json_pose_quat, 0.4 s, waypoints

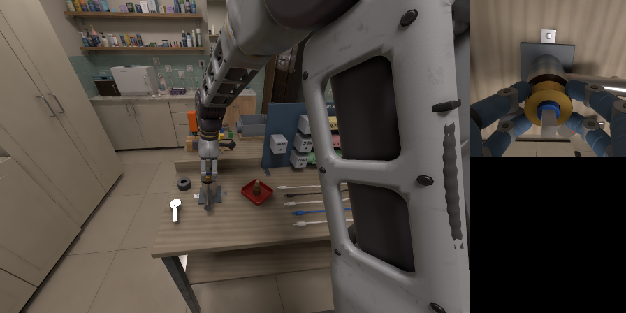R 775 236 115, -3 12 -99, -100 -8 2, 33, tips 19 -24 147, 18 25 147, -18 25 147, -18 -24 146. Camera 322 181 493, 82 -8 -56, -10 -100 0
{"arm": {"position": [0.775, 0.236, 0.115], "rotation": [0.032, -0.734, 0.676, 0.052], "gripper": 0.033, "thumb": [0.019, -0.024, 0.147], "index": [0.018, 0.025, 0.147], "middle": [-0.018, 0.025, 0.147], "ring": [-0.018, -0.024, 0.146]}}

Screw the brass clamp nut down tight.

{"arm": {"position": [0.775, 0.237, 0.115], "rotation": [0.044, -0.534, 0.843, 0.042], "gripper": 0.009, "thumb": [0.019, 0.017, 0.122], "index": [0.018, -0.029, 0.109], "middle": [-0.018, -0.030, 0.108], "ring": [-0.018, 0.029, 0.110]}}
